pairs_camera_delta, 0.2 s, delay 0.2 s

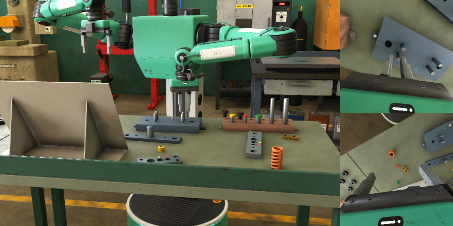R -297 -256 1560, 2 96 27, 91 10 -41, 110. L 59 -18 1532, 2 97 25, -100 4 -8, 20. Base. Camera 474, -2 -96 -27

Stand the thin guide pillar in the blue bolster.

R: position x=+0 y=+0 z=+0 rotation rx=-0.1 ry=+0.0 rz=+0.0 | L: position x=+69 y=-27 z=-23 rotation rx=+0.0 ry=-6.2 rz=-1.7 grip=+12 | base forward=+0 left=+0 turn_left=+0.0
